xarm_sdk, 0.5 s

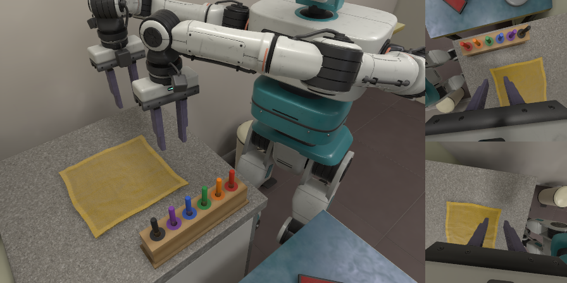R 399 -363 1035, 0 -1 -100, -97 24 0, 44. L 451 -139 1043, 3 1 -100, 95 -31 3, 44. Base. Camera 802 261 1517, -58 -46 -68, -62 79 0
right.set_servo_cartesian([398.6, -362.9, 1034.8, -179.8, -0.3, -103.7])
right.set_gripper_position(290)
left.set_servo_cartesian([450.6, -139.5, 1042.5, 178.3, -1.1, 72.0])
left.set_gripper_position(292)
base.move(0.0, 0.0, 0.0)

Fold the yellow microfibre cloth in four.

right.set_servo_cartesian([397.3, -362.7, 1016.5, -179.8, -0.4, -103.7])
left.set_servo_cartesian([449.1, -138.8, 1023.3, 178.4, -0.8, 72.7])
